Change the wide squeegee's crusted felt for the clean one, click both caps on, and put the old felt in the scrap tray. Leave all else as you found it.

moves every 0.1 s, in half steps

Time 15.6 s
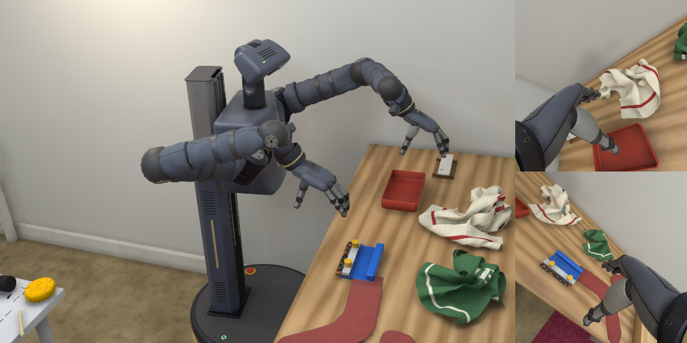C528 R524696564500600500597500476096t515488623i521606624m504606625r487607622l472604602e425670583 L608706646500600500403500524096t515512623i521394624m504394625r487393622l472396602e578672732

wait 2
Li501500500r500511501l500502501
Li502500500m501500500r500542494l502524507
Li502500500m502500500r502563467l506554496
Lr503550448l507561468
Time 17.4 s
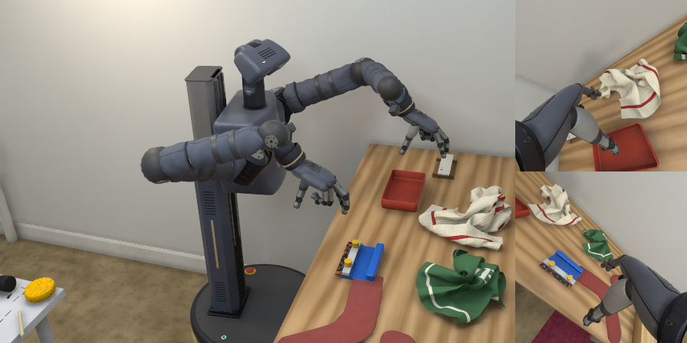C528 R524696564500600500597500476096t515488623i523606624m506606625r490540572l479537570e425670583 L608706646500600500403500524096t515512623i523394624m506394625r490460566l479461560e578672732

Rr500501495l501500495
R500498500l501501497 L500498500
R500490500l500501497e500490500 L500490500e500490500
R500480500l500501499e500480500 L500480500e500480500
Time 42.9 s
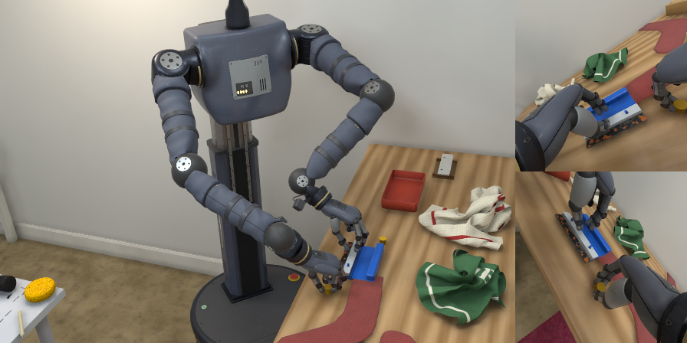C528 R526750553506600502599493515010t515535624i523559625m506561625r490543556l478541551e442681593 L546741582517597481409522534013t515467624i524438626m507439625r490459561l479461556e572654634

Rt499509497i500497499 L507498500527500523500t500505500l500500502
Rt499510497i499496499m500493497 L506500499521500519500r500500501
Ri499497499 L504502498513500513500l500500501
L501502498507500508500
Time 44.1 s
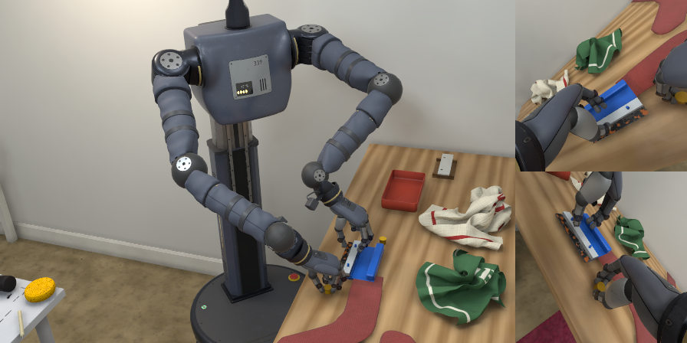C528 R526750552506600502599494515010t515535624i524559625m506561625r490543556l478541551e442681593 L547740582500600500407500536028t515475624i524432626m506432625r490460566l479461559e576651636

hold
hold
hold
R500506500t499505499i500498500m500496499 L501514496
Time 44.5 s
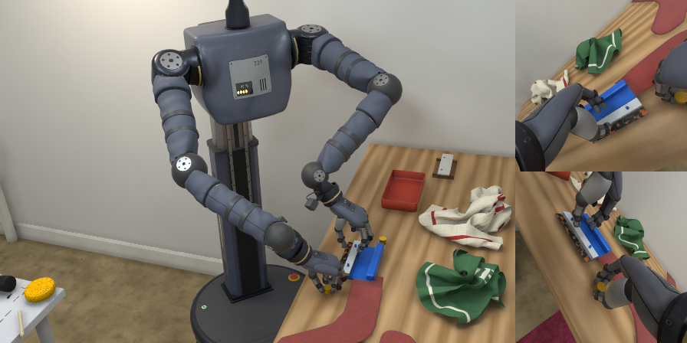C528 R526750552506600502599494515010t515535624i524559625m506561625r490543556l478541551e442681593 L547740582500600500407500536028t515475624i524432626m506432625r490460566l479461559e576651636

R500504500t500501500i500499500m500499500 L500528493
Rt500499500i500502500m500501500 L500532493
R498504499t500497500i500503500m500503500 L501526496t500496500i500506500m500504500
R497502500t500496500i500504500m500504500 L500520500t500495500i500507500m500505500
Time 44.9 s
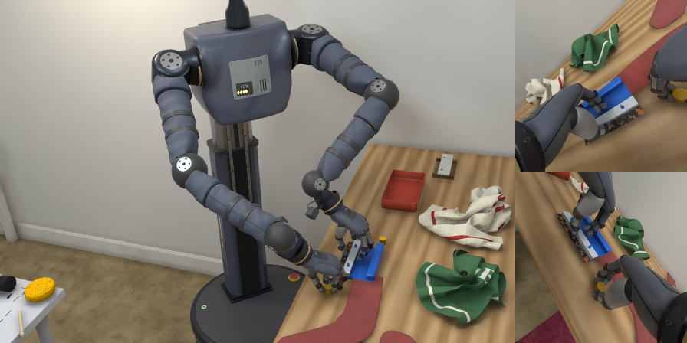C528 R526750552506600502599494515013t516534624i524561625m505563625r490543556l478541551e442681593 L547746581500600500407500536026t515474624i524433626m506433625r490460566l479461559e574655635

R497496500t499490500i500509500m500508500r500499502l500499502 L500516500t500495500i499507500m500505500
R498480499t499489501r501497503l501497503 L500510500t500495500i499507499m500505500
R500462500m501503500r500498506l501498505 Lt500501500m500505500
R500470500t500497500r500499504e485484486 Li500502499m500505500
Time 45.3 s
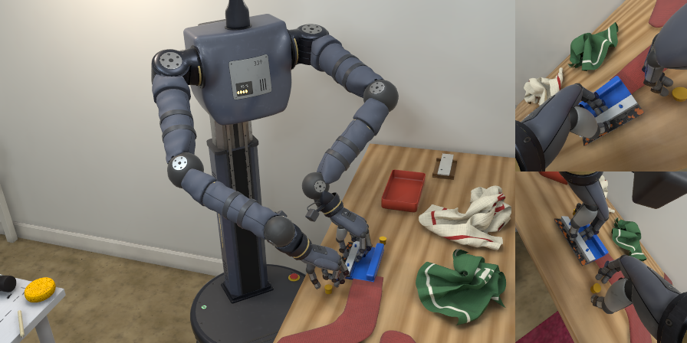C528 R526745552506600501599494515032t515523624i524570625m506570625r490540560l479539555e440680592 L547747581500600500407500536017t514472625i524440626m506439626r490460566l479461559e573656635

R500490500l500500503 Lt501494499i500503499m500501499
Rt500501500r500500502 L499506502t501488497i499504499m500501499r500500498l500499498
Rr500500502l500500502 Lt502484496i499506498m500502498r500500497l501500497
Rr500500502 Li499507498m500504498l501499497
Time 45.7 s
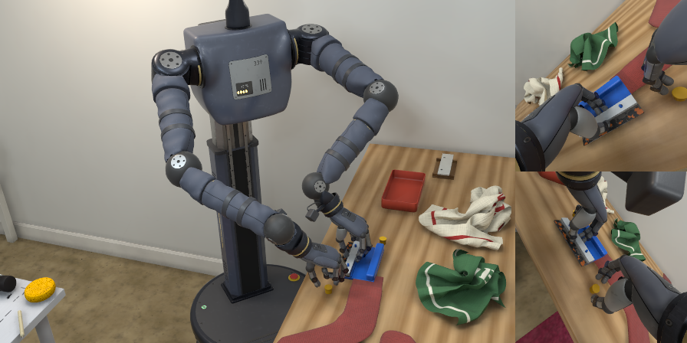C528 R526745553506600501599494515031t515524624i524570625m506570625r490540563l478539558e439679591 L547748581500600500407500536016t515470624i524439626m506439625r490460564l479461557e573656635

Rr500500502l501500502 Lt501488497i499508498m500505498r500500497l501499497
R500500500r500500502 Lr500500497
R498496503r500500502
R498496503 Lr500500497l500500498
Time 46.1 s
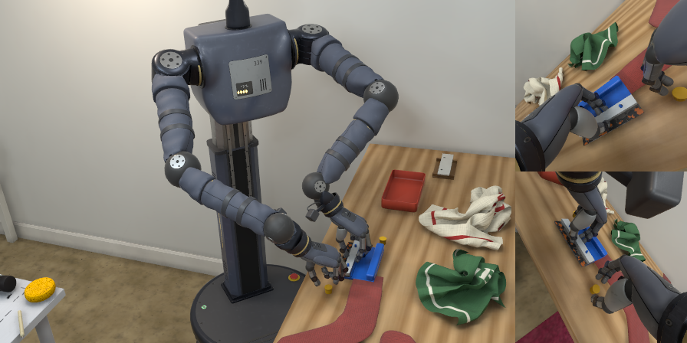C528 R525744553506600501599494515031t515524624i524570625m506570625r490540566l479539559e438679591 L547748581500600500407500536016t515470624i524439626m507439625r490460561l479460555e573656635

R499498502
hold
Lr500499498l500499498
hold
hold
Lr500499499l500499499
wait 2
Rt500498501i499503501m500499499 Lr499499499
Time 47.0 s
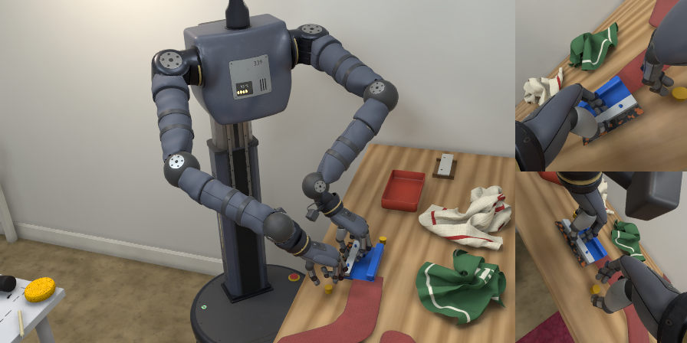C528 R525744553506600501599494515031t515524624i524570625m506570625r490540566l479539559e438679591 L547748581500600500407500536016t515470624i524439626m507439625r490458557l478458551e573656635

Rt500489502i498513502m499487491
Rt500476501i496525501m499478475
Rt500470498i494528498m500477458
Rt500475496i494522496m502488461
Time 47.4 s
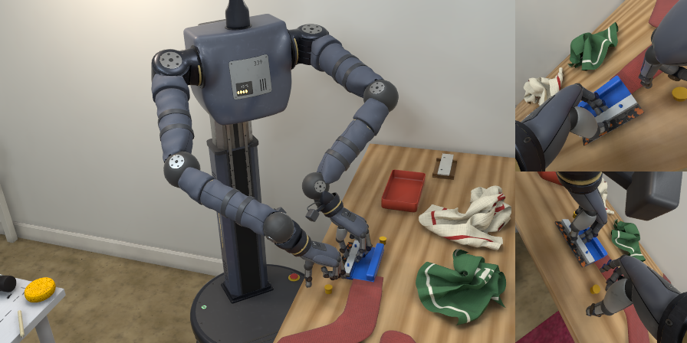C528 R525744553506600501599494515059t515498625i519598626m507544590r490540566l479539559e438679591 L547748581500600500407500536016t515470624i524439626m507439625r489458556l478458551e573656635

Rt500486497i495511497m501497477
Rm500500491
hold
hold
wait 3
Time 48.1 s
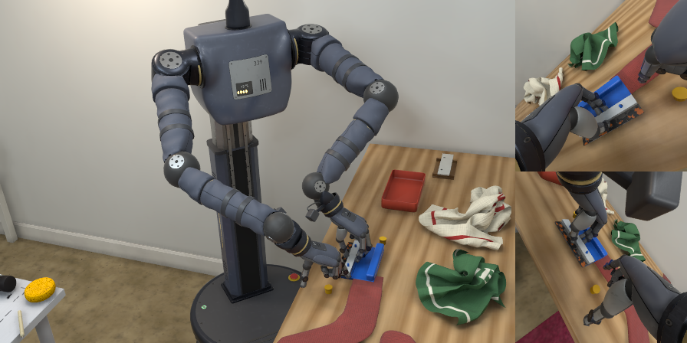C528 R525744553506600501599494515071t515488623i515605624m507543574r490540566l479539559e438679591 L547748581500600500407500536016t515470624i524439626m507439625r489458556l478458551e573656635

Rt500512502i500494502 L500496500
Rt501516500i500489501 L500486500
Rt500515497i500488501 L500476500
Rt500511491i500489496 L503470500
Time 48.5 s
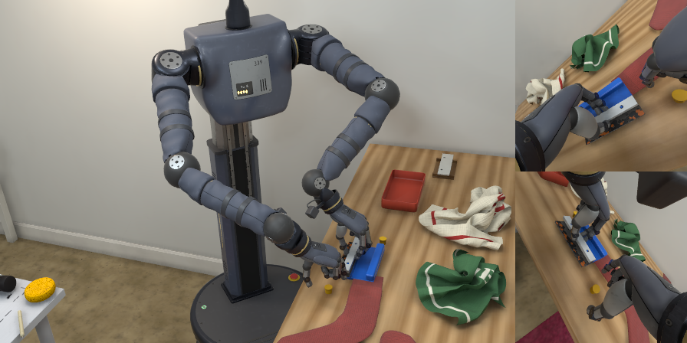C528 R526744553506600502599494515050t515503623i515594626m507543574r490540566l479539559e438679591 L547745581500600500407500536015t515470624i524440626m507439625r489458556l478458551e574654635

Rt501512484i500489489 L520470493
Rt501508488i501487483 L543474483
Rt499503499i500497500 L572488472
Rt500502497i500500497 L592500465
